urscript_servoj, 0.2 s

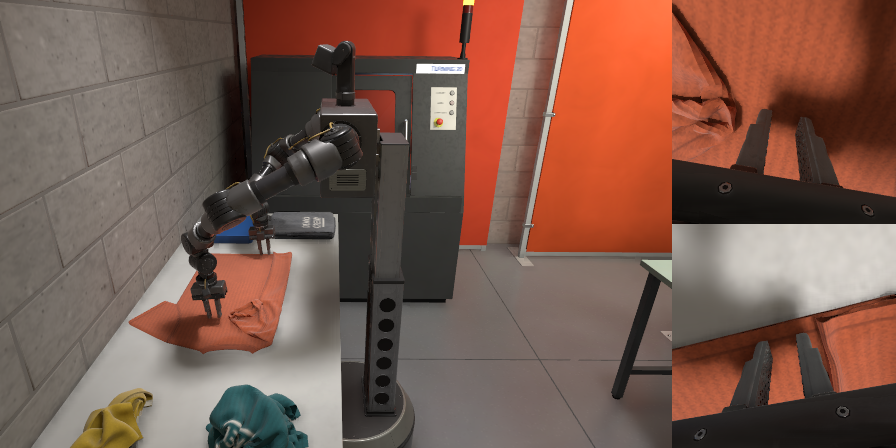R joints 54 37 -101 88 -58 -23 47, 391 -287 26, -9 1 -100, -100 2 9, 24. L joints 66 15 -117 61 -53 -2 49, 504 207 29, -9 0 -100, 100 -2 -9, 24. Torso joints 945. Base. Camera 108 1546 934, -2 -92 -39, -100 2 1
servoj([0.9404, 0.6499, -1.7585, 1.5286, -1.0122, -0.3985, 0.8210]) # right
rq_move(199) # right
servoj([1.1507, 0.2676, -2.0505, 1.0692, -0.9270, -0.0266, 0.8564]) # left
rq_move(199) # left
set_torso([0.945])
set_base([0.000, 0.000, 0.0000])

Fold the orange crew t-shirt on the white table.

servoj([0.9537, 0.6596, -1.7503, 1.5435, -1.0084, -0.4131, 0.8191]) # right
servoj([1.1648, 0.2829, -2.0435, 1.1095, -0.9226, -0.0651, 0.8719]) # left
set_base([0.000, 0.000, 0.0001])
